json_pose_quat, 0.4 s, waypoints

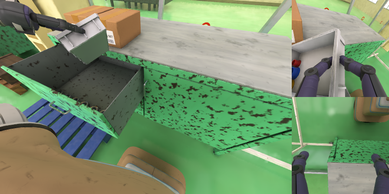R 355 -463 266, 0 0 -100, 0 100 0, 126, tips 0 -74 146, 0 74 147. L 359 372 167, 73 -56 -39, -44 -82 37, 0, tips 0 4 145, 0 -10 147. Camera 130 33 280, 55 26 -79, 43 -90 0
{"right": {"position": [0.355, -0.463, 0.266], "rotation": [0.001, 0.000, -1.000, 0.000], "gripper": 0.126, "thumb": [0.000, -0.074, 0.146], "index": [0.000, 0.074, 0.147]}, "left": {"position": [0.359, 0.372, 0.167], "rotation": [0.281, 0.826, -0.104, 0.477], "gripper": 0.000, "thumb": [0.000, 0.004, 0.145], "index": [0.000, -0.010, 0.147]}}

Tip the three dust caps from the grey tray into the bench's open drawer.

{"right": {"rotation": [0.000, 0.000, -1.000, 0.000]}, "left": {"position": [0.362, 0.417, 0.149], "rotation": [0.350, 0.824, 0.026, 0.445], "thumb": [0.000, -0.014, 0.135], "index": [0.000, 0.028, 0.120]}}
